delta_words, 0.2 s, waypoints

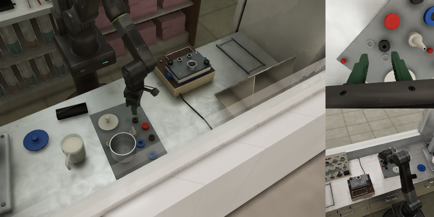R -82 1000 759, 0 100 1, -23 1 -97, 39. Base. Camera 1099, 3 80 60, 100 -3 0

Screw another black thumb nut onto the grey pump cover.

R left 6 down 14 near 10 ccw 3 B500500500
